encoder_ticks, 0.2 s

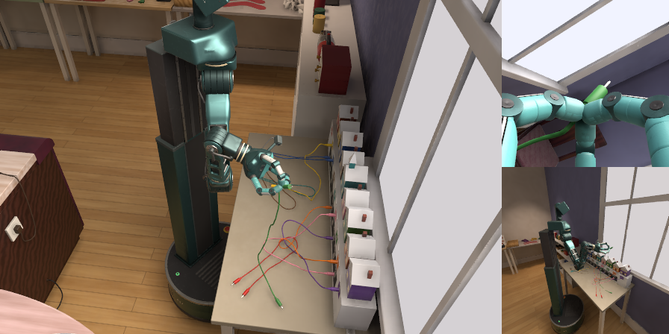R joints 47 31 136 68 -106 54, 521 -205 529, 98 -20 -3, -16 -85 50, 0, tips 0 -10 137, 5 3 135, -9 5 137. Torso joints 737. Base. Camera 939 -867 1309, -47 57 -67, 77 64 2
2583,2398,3597,2817,846,2667,0,0,-10,137,5,3,135,-9,5,137,737,0,0,2048

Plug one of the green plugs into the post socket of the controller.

2592,2362,3614,2887,860,2626,0,0,-2,131,-2,-1,129,1,-1,129,737,0,0,2048
